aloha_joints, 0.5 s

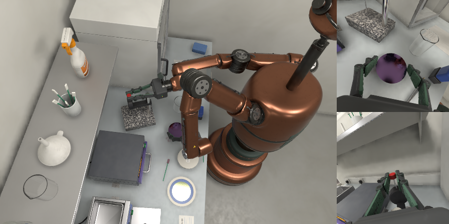R joints 115 -24 -57 26 -122 10 26, 509 634 272, 39 92 -7, 92 -39 0, 21. L joints 142 63 111 134 -89 -78 12, 281 494 49, 72 -6 -69, -8 -100 0, 99. Torso joints 308. Camera -53 899 1346, 31 -30 -90, -62 -78 4
[2.484, 1.092, 1.932, 2.343, -1.556, -1.363, 0.212, 0.72, 2.008, -0.414, -1.001, 0.448, -2.138, 0.174, 0.453, 0.15, 0.308]

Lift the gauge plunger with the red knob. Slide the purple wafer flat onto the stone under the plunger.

[2.513, 0.992, 1.893, 2.338, -1.567, -1.381, 0.334, 0.70, 2.037, -0.400, -0.987, 0.451, -2.081, 0.191, 0.411, 0.12, 0.308]
